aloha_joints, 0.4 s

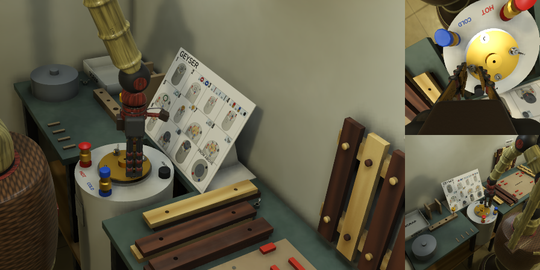R joints -1 3 43 112 -1 22 -163, 426 5 74, -1 -1 -100, 27 96 -1, 30. Torso joints 262. Base. Camera 5 -1181 986, 40 75 -54, 90 -43 7
[-0.015, 0.058, 0.743, 1.962, -0.013, 0.383, -2.838, 0.22, 0.262, 0.000, 0.000, 0.000]

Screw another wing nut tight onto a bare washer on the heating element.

[-0.013, 0.061, 0.748, 1.957, -0.006, 0.377, -1.910, 0.13, 0.262, 0.000, 0.000, 0.000]
